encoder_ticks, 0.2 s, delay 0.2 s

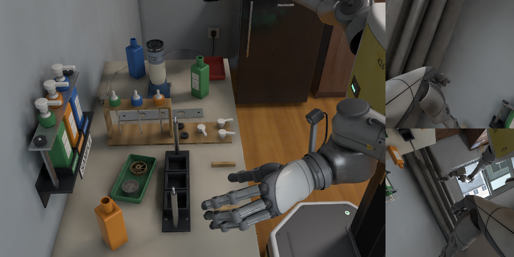R joints 52 75 -37 117 8 26 -27, 589 -146 1305, 68 58 45, -55 81 -21, 104, tips 9 -10 133, 25 112 135, 6 113 135, -11 113 131. L joints -57 112 67 144 -155 76 -20, 523 372 1112, 87 -25 -42, -39 -87 -29, 104, tips 9 10 133, 25 -112 135, 7 -113 135, -11 -113 131. Torso joints 638. Base. Camera 575 807 1638, 0 -75 -66, -100 2 -2
2643,2902,1621,3375,2144,2338,1737,104,9,-10,133,25,112,135,6,113,135,-11,113,131,1396,3327,2815,3687,289,2915,1821,104,9,10,133,25,-112,135,7,-113,135,-11,-113,131,638,0,0,2048

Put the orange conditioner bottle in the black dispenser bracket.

2626,2867,1637,3398,2552,2146,1805,104,9,-10,133,25,112,135,7,113,135,-11,113,131,1398,3325,2817,3687,293,2914,1817,104,9,10,133,25,-112,135,7,-113,135,-11,-113,131,637,0,0,2048
